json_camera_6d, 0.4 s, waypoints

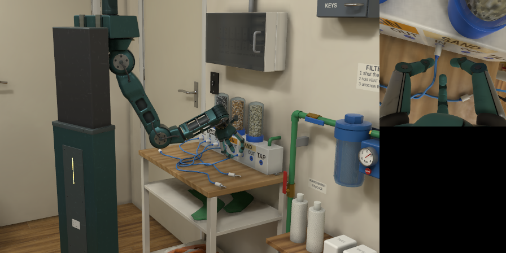R 201 112 2126, 42 81 41, 27 32 -91, 38, tips 0 -29 153, 23 13 153, -23 14 153. Base. Camera 662, 0 -97 -23
{"arm": {"position": [0.201, 0.112, 2.126], "rotation": [0.867, -0.492, 0.085, 0.272, 0.322, -0.907], "gripper": 0.038, "thumb": [0.000, -0.029, 0.153], "index": [0.023, 0.013, 0.153], "middle": [-0.023, 0.014, 0.153]}, "base": [0.000, 0.000, 0.000]}

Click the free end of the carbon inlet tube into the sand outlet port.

{"arm": {"position": [0.177, 0.114, 2.042], "rotation": [0.950, -0.250, -0.185, -0.094, 0.337, -0.937], "gripper": 0.058, "thumb": [0.000, -0.037, 0.152], "index": [0.032, 0.018, 0.153], "middle": [-0.032, 0.019, 0.153]}, "base": [0.000, 0.000, 0.000]}
